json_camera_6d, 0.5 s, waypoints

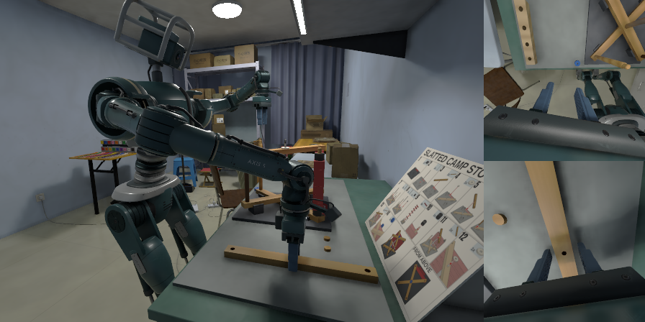R 127 237 567, 2 98 19, -31 19 -93, 50. L 100 -189 1136, 3 98 20, -53 18 -83, 41. Base. Camera 375, -3 -98 -19
{"right": {"position": [0.127, 0.237, 0.567], "rotation": [0.949, 0.039, -0.312, -0.313, 0.188, -0.931], "gripper": 0.050}, "left": {"position": [0.100, -0.189, 1.136], "rotation": [0.846, 0.082, -0.527, -0.532, 0.181, -0.827], "gripper": 0.041}, "base": [0.000, 0.000, 0.000]}

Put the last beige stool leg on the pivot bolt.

{"right": {"position": [0.128, 0.242, 0.568], "rotation": [0.949, 0.044, -0.312, -0.314, 0.189, -0.930], "gripper": 0.050}, "left": {"position": [0.100, -0.189, 1.136], "rotation": [0.846, 0.082, -0.527, -0.532, 0.181, -0.827], "gripper": 0.041}, "base": [0.000, 0.000, 0.000]}
